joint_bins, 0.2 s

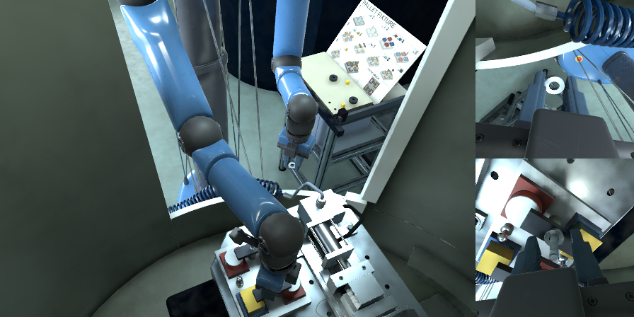R joints -1 44 63 0 -107 -38, 672 -201 469, 0 0 -100, 64 -77 0, 39. L joints -27 -5 118 0 -112 -31, 361 72 372, 1 -1 -100, -85 -53 0, 24. Torso joints 806. Base. Camera 895 -401 1252, -56 30 -78, 47 88 0

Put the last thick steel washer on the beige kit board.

128 127 124 128 133 128 105 128 128 128 128 128 128 32 128 128 128 128
